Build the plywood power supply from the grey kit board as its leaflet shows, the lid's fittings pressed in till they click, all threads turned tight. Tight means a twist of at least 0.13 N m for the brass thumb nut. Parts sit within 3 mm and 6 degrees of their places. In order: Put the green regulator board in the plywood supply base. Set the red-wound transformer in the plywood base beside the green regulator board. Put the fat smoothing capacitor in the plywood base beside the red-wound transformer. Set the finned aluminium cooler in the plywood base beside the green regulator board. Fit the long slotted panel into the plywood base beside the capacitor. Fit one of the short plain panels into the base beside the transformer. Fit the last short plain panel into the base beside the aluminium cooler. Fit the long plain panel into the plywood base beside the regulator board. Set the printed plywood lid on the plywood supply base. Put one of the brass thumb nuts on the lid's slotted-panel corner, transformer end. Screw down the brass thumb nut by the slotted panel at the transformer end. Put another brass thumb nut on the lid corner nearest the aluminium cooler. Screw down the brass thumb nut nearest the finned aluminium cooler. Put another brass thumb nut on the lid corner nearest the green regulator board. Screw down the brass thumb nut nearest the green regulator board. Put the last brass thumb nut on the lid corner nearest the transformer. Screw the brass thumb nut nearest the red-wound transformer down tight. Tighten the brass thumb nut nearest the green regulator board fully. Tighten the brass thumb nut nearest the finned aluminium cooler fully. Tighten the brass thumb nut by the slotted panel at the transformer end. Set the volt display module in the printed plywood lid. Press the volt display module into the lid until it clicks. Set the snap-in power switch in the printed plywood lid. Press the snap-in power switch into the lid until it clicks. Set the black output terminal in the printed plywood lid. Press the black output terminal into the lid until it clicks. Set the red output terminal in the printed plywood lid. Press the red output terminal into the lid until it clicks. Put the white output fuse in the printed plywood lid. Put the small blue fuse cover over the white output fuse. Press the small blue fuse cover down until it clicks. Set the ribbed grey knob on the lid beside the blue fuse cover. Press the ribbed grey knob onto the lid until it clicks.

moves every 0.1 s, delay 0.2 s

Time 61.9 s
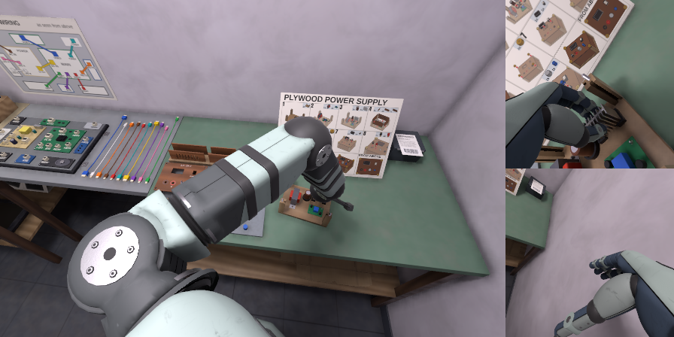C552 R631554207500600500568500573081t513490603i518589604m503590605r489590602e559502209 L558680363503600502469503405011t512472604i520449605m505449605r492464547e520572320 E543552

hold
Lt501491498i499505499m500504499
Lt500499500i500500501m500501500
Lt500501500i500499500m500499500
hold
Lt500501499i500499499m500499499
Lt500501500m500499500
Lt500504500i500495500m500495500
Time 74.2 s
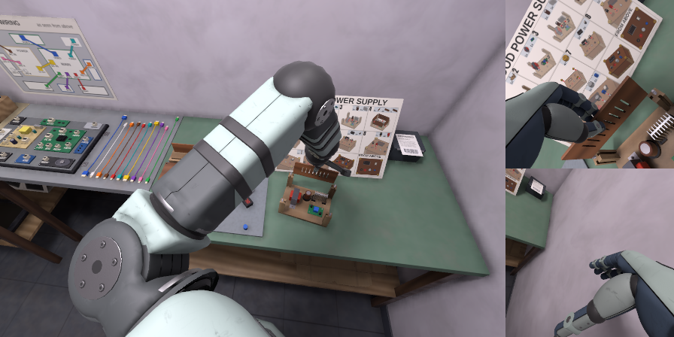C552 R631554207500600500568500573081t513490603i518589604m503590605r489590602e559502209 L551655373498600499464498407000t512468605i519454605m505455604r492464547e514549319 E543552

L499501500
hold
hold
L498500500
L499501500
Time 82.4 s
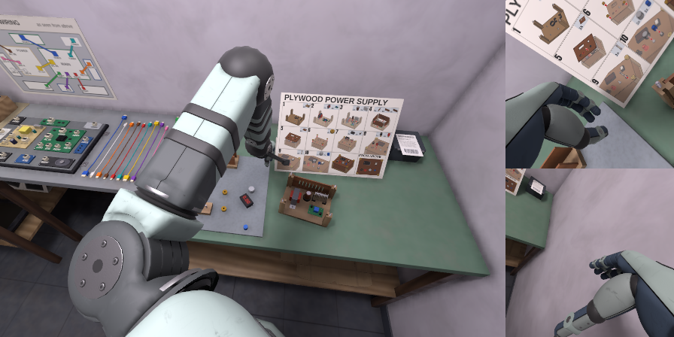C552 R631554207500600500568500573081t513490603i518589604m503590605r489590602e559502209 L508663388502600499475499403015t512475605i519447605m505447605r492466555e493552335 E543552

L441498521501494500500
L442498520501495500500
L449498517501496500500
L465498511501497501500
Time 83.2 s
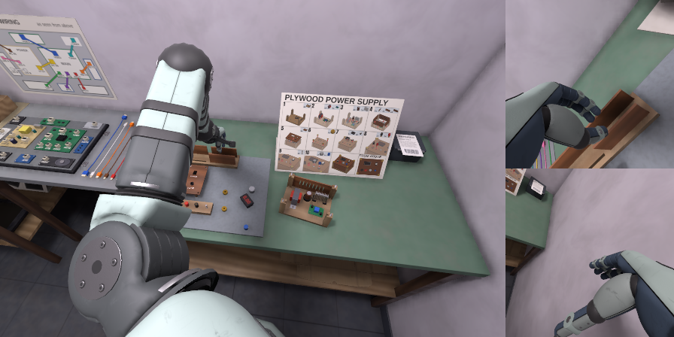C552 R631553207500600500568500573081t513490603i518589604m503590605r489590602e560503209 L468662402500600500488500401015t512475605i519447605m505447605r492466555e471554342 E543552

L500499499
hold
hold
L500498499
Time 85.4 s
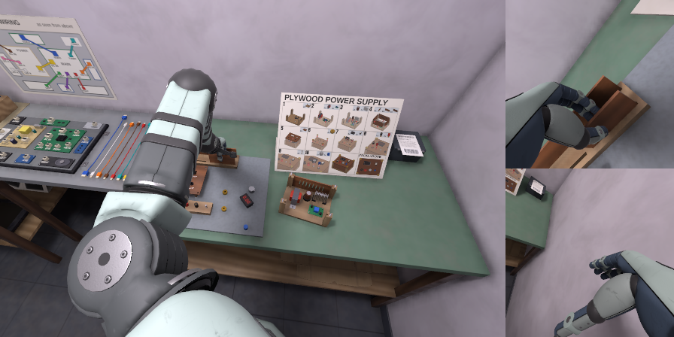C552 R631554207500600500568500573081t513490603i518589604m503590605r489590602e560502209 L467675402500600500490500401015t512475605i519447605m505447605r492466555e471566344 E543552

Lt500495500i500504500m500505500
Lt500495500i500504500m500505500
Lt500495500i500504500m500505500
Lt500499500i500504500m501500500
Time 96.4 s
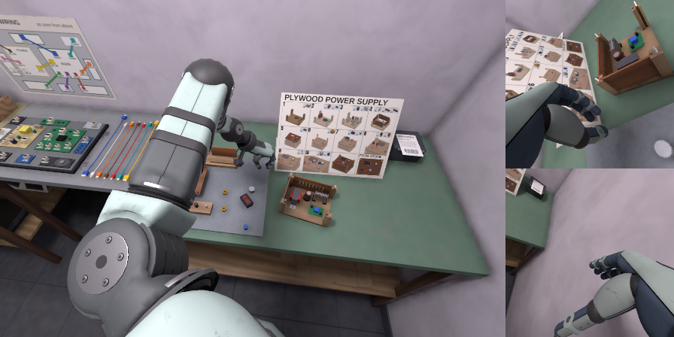C552 R631554207500600500568500573081t513490603i518589604m503590605r489590602e560502209 L505663383501600499404501471016t512475605i519447605m506446605r492466555e478560342 E543552

L463498528501466500500
L464498527501468501500
L465498527500468501500
L465497528500467501500
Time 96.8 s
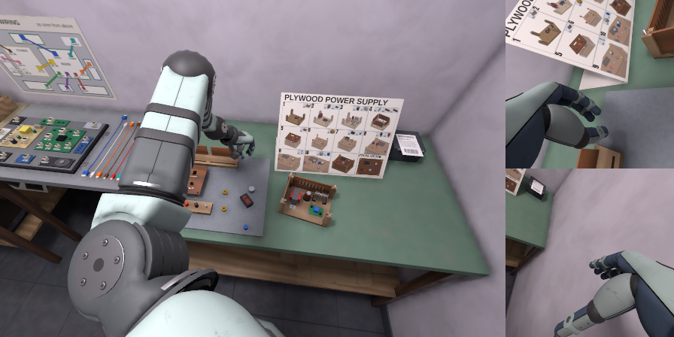C552 R631554207500600500568500573081t513490603i518589604m503590605r489590602e560502209 L489662395501600500431501428016t512475605i519447605m506446605r492466555e471557342 E543552

L466497526500469501500
L470497523501472501500
L479498516501480501500
L489499508500490500500
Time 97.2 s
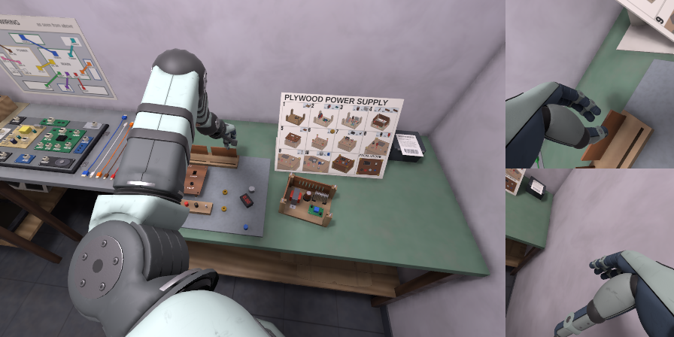C552 R631554207500600500568500573081t513490603i518589604m503590605r489590602e560503209 L474661407500600500470500404016t512475605i519447605m506446605r492466555e467557343 E543552

L496499502500496500500
L499499499
hold
hold
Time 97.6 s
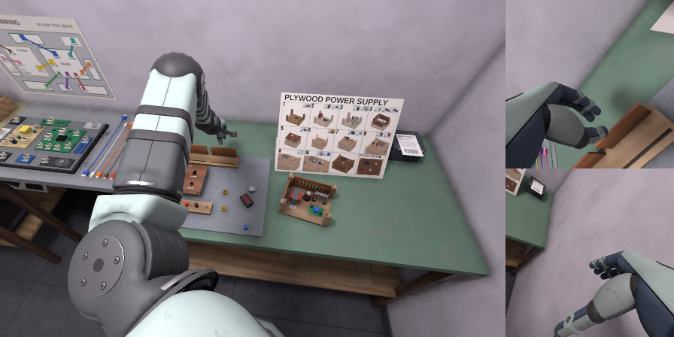C552 R631554207500600500568500573081t513490603i518589604m503590605r489590602e560502209 L468661411500600500490500401016t512475605i519447605m506446605r492466555e467558343 E543552

hold
L500502499
L500506499
L500515499
L500523499500501500500
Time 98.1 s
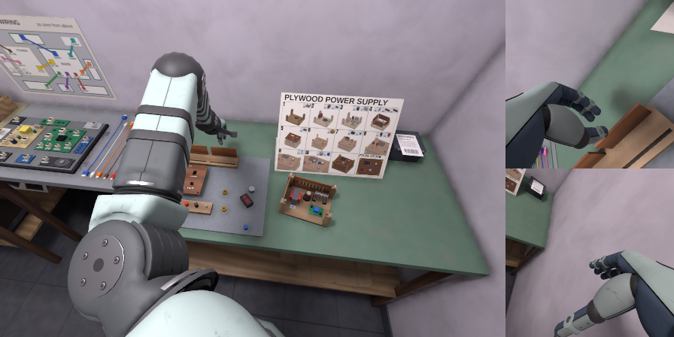C552 R631554207500600500568500573081t513490603i518589604m503590605r489590602e560502209 L468662412500600500490500401016t512475605i519447605m506446605r492466555e467559343 E543552

L500525499
L500522499
L500515499
L499507499
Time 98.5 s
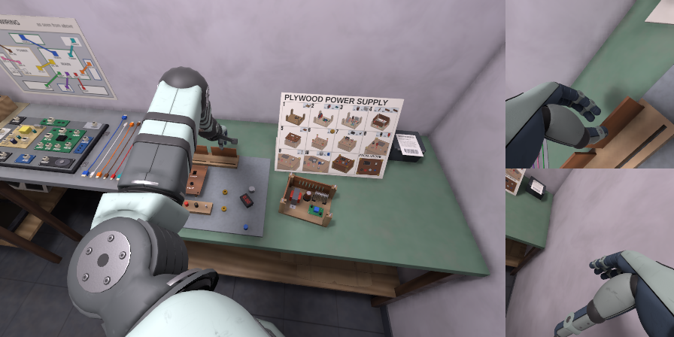C552 R631554207500600500568500573081t513490603i518589604m503590605r489590602e560502209 L468670412500600500489500401016t512475605i519447605m506446605r492466555e467566344 E543552

hold
L500499498
hold
hold
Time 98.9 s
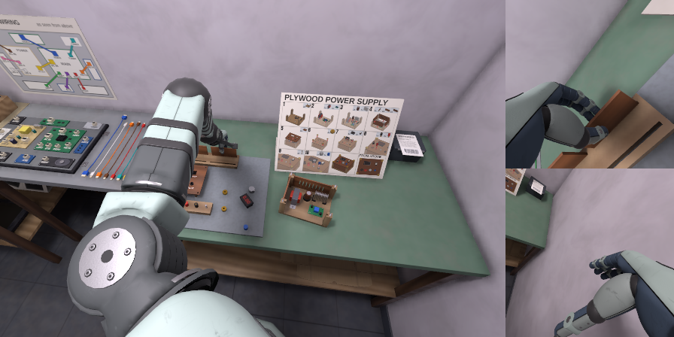C552 R631554207500600500568500573081t513490603i518589604m503590605r489590602e560502209 L468675412500600500489500401016t512475605i519447605m506446605r492466555e467571344 E543552

L500499499t500497499i500501500m500501500
Lt500494499i500505500m500504500
Lt500494500
Li500505500m500504500
Lt500496500i500505500m500505500
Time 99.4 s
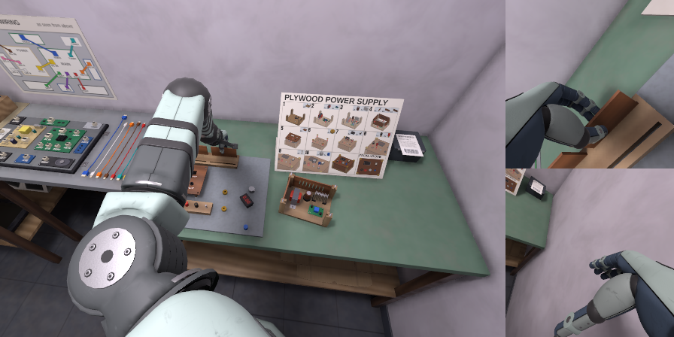C552 R631554207500600500568500573081t513490603i518589604m503590605r489590602e560502209 L468675412500600500489500401012t512473604i520448605m506448605r492466555e467571344 E543552

Lt500495500i500505500
Lt500495500i500505500m500505500
Lt501500500i500501500m500505500
Lt501495498i500503499m499501499
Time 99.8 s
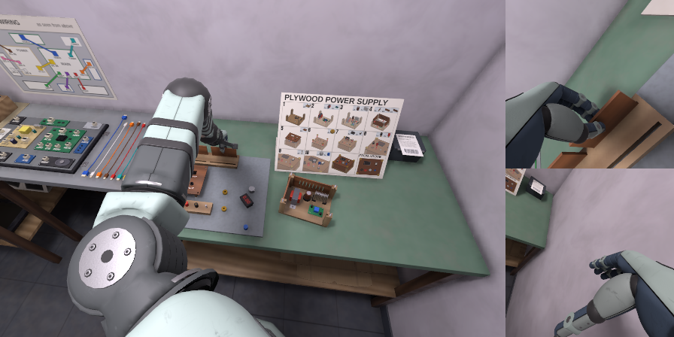C552 R631554207500600500568500573081t513490603i518589604m503590605r489590602e560502209 L468675412500600500489500401002t512468605i520454606m506453605r492466555e468571344 E543552

Lt501490496i499505498m499502498r500500498
Lt501488496
L500498499i499505498m500504498r500500497
L500494499t501490497
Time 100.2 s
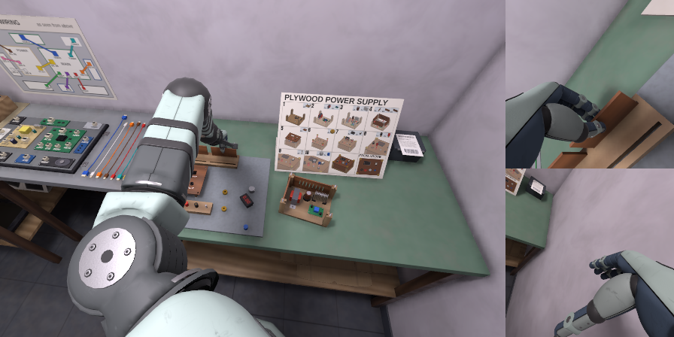C552 R631554207500600500568500573081t513490603i518589604m503590605r489590602e560502209 L468675412500600500489500401001t513468605i520455606m505454605r492466555e468571344 E543552

L500486499i498506498r500500498
L500477499r500500498
L500463499
L502453497500501500500r500500498
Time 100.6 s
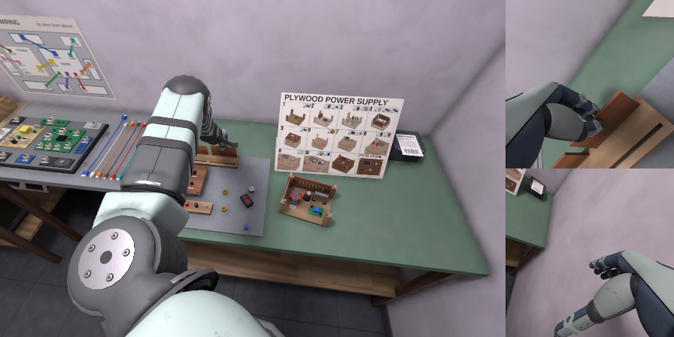C552 R631554207500600500568500573081t513490603i518589604m503590605r489590602e560502208 L468672411500600500489500401000t512467605i520455606m506454605r492466552e467569344 E543552

L512454491500507500500
L525463483500514500500r500500498
L538479474500521500500
L549491469500526500500
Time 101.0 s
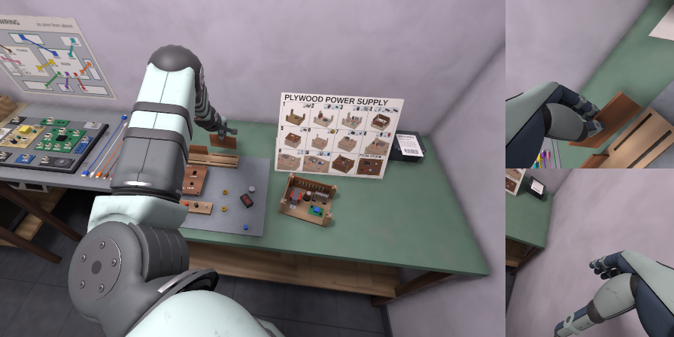C552 R631553207500600500568500573081t513490603i518589604m503590605r489590602e560502209 L470656410500600500485500401000t512467605i520455606m506454605r492466550e467553341 E543552

L553499466500528500500r500499499
L554500465500529500500
L552500465499529500500
L553499465499529500500r500499499
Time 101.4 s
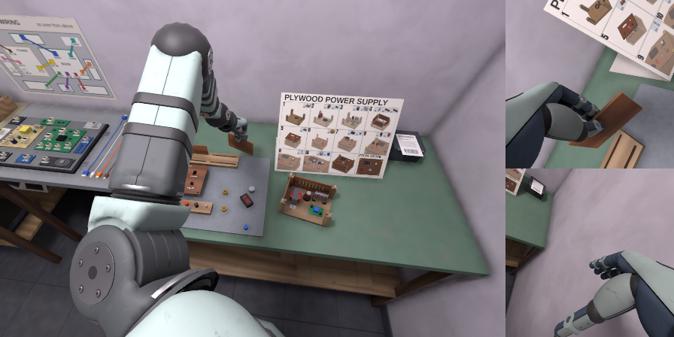C552 R631554207500600500568500573081t513490603i518589604m503590605r489590602e560503209 L490650399500600500452500412000t512467605i520455606m506454605r492466548e473545338 E543552

L554499464500529500500
L552499465500529500500
L553499465500529499500
L553499466499529499500
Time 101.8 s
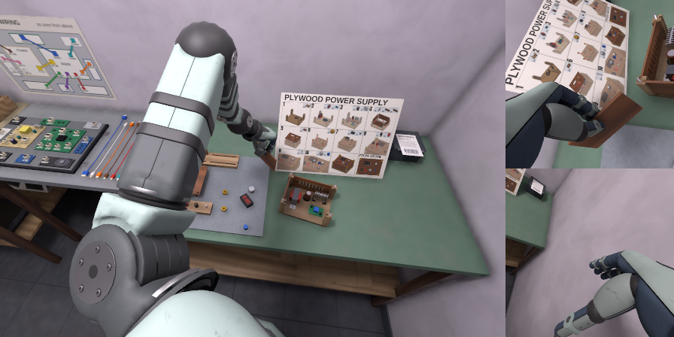C552 R631554207500600500568500573081t513490603i518589604m503590605r489590602e559502209 L512650385499600500420500440000t512467605i520455606m506454605r492464547e483544336 E543552

L555499464499530500500
L557499462500531500500
L555499464500530499500
L553500465500529499500
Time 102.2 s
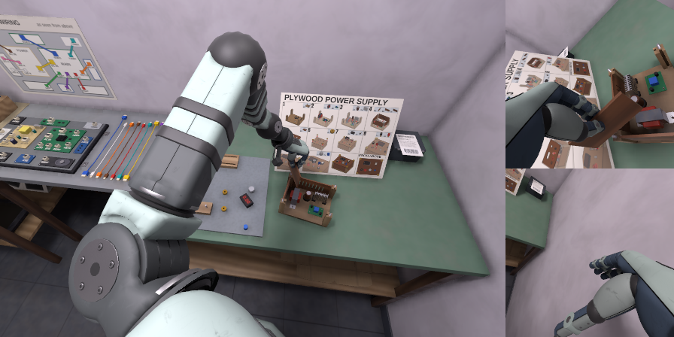C552 R631554207500600500568500573081t513490603i518589604m503590605r489590602e559502209 L536650371499600500402499480000t512467605i520455606m506454605r492464547e494547333 E543552

L545503470500525500500
L537505475500520500500
L522505485500512499500
L509504494500505499500
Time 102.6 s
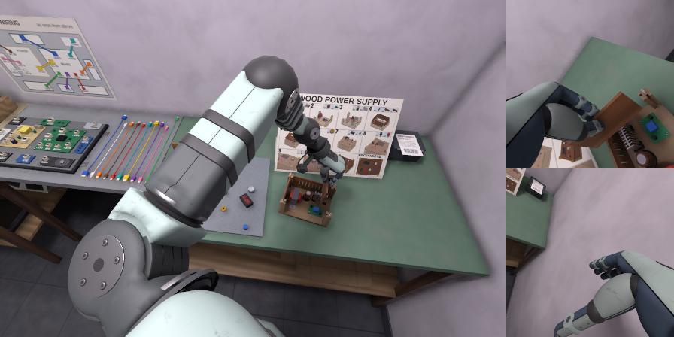C552 R631554207500600500568500573081t513490603i518589604m503590605r489590602e559502209 L558651357500600501402499521000t512467605i520455606m506454605r492464547e505554329 E543552

L500502499
hold
hold
L499499499500500500500
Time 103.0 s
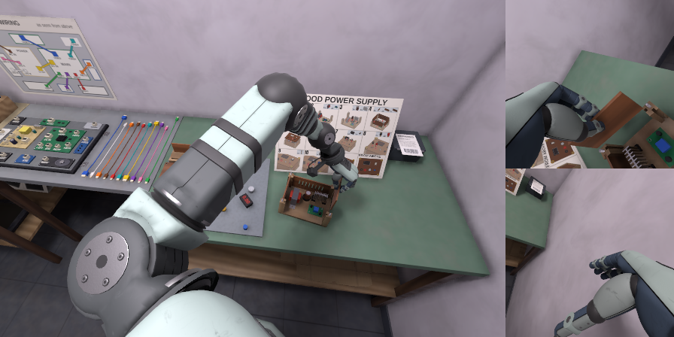C552 R630554207500600500568500573081t513490603i518589604m503590605r489590602e559502209 L564653353500600501405500533000t512467605i520455606m506454605r492464547e508559328 E543552

L499500499
L499503499501498499500
L499506499501496498500
L498507499502497498500
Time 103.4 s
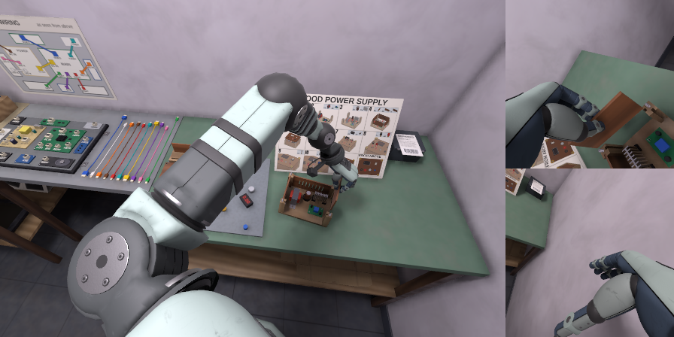C552 R631554207500600500568500573081t513490603i518589604m503590605r489590602e559502209 L564653353500600501405500533000t512467605i520455606m506454605r492464547e508559328 E543552

L498507499502498498500
L499505499
hold
hold
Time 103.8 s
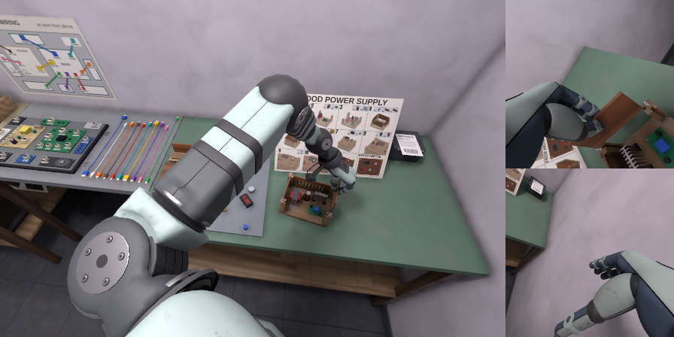C552 R631554207500600500568500573081t513490603i518589604m503590605r489590602e559502209 L564656353503600503404502528000t512467605i520455606m506454605r492464547e509559328 E543552

hold
L498499499501500500500
L498500499
L499501499
L499502500500499499500
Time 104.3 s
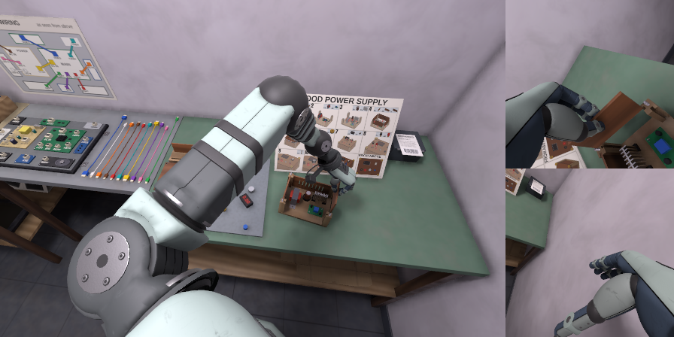C552 R631554207500600500568500573081t513490603i518589604m503590605r489590602e559502209 L564657353503600504404502528000t512467605i520455606m506454605r492464547e509559328 E543552

L499503500
L498503499500500500500
hold
L498499498
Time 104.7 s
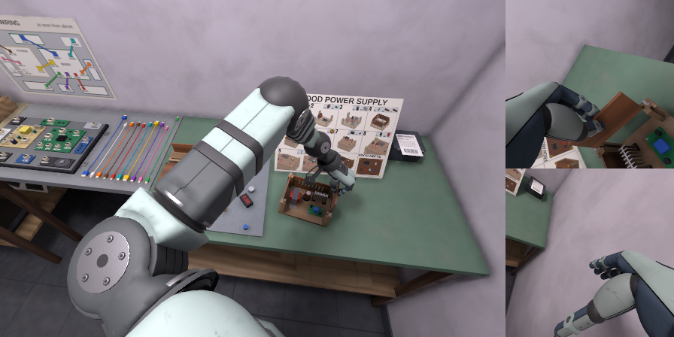C552 R631554207500600500568500573081t513490603i518589604m503590605r489590602e559502209 L564658353503600504404502527000t512467605i520455606m506454605r492464547e509560328 E543552

L498499497
hold
hold
L499499499
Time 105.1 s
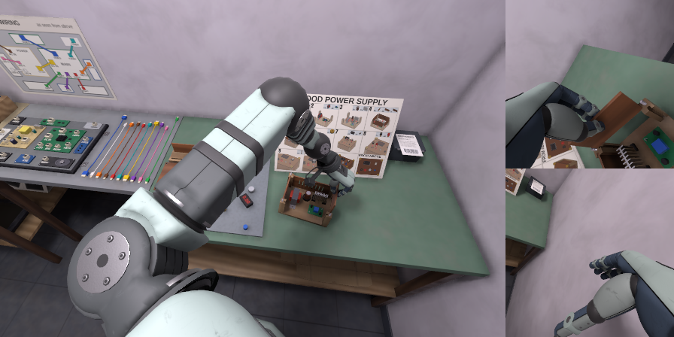C552 R631554207500600500568500573081t513490603i518589604m503590605r489590602e559502209 L564658352503600504404502528000t512467605i520455606m506454605r492464547e509560327 E543552

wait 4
L498500499
hold
hold
L498499500
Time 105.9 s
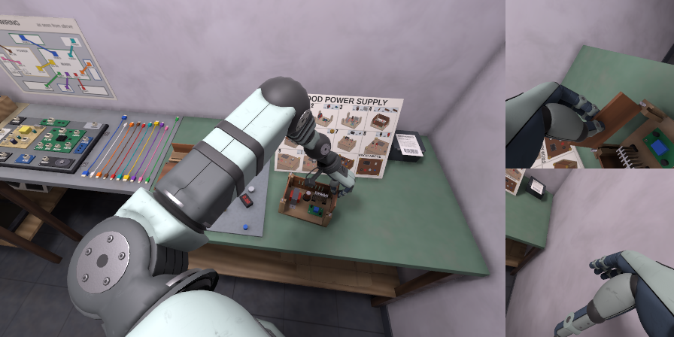C552 R631554207500600500568500573081t513490603i518589604m503590605r489590602e559502209 L564658352503600504404502528000t512467605i520455606m506454605r492464547e509560327 E543552

hold
hold
L499499500498500500500
L500500500497500501500
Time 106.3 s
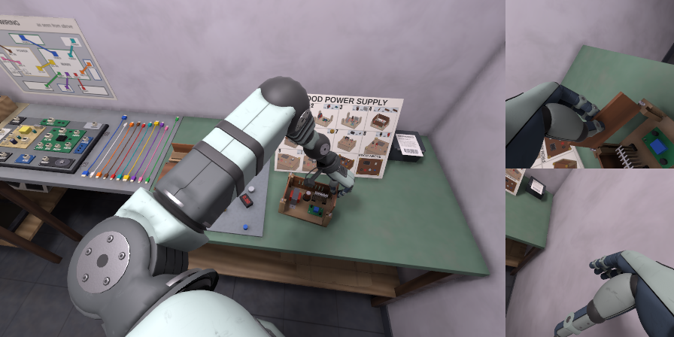C552 R631554207500600500568500573081t513490603i518589604m503590605r489590602e559502209 L564658352503600504404502528000t512467605i520455606m506454605r492464547e509560327 E543552

L500501501497500502500
L500501501497500501500
L499501501497500501500
L499501501497500501500
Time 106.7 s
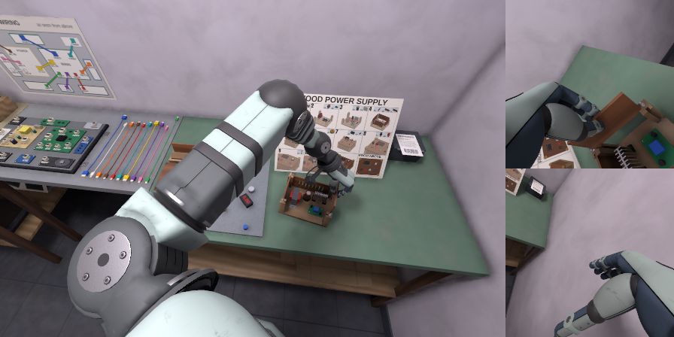C552 R631554207500600500568500573081t513490603i518589604m503590605r489590602e559502209 L564659352501600500404501528000t512467605i520455606m506454605r492464547e509561328 E543552

L500502501497500501500
L500502502
L499501501499500500500
hold
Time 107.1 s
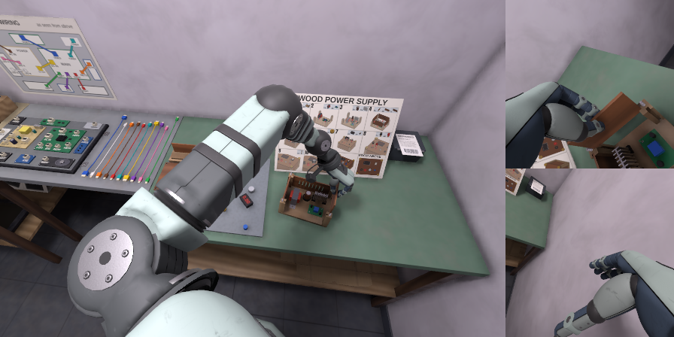C552 R631554207500600500568500573081t513490603i518589604m503590605r489590602e559502209 L564660353500600496404501528000t512467605i520455606m506454605r492464547e508565330 E543552

hold
L499502499
L499506499
L499513499501500500500
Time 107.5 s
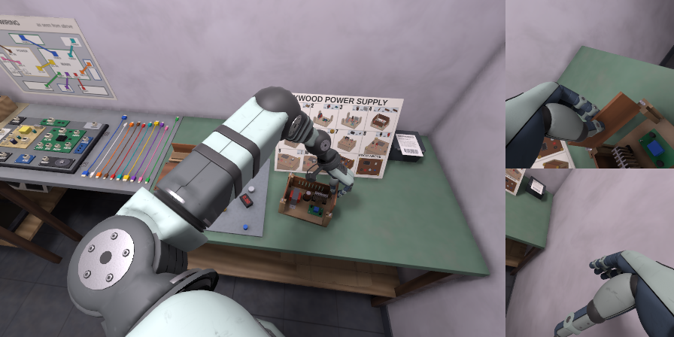C552 R631554207500600500568500573081t513490603i518589604m503590605r489590602e559502209 L564660353500600495404501528000t512467605i520455606m506454605r492464547e507566330 E543552

L499519499
L500521499
L499521499
L499517499500499499500
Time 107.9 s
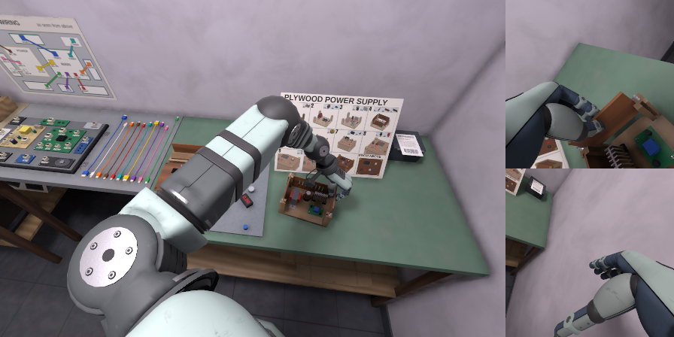C552 R631554207500600500568500573081t513490603i518589604m503590605r489590602e559502209 L564667353500600496404501528000t512467605i520455606m506454605r492464547e508570330 E543552

L499513499
L499508499
L499504499t501490497m500503499
hold
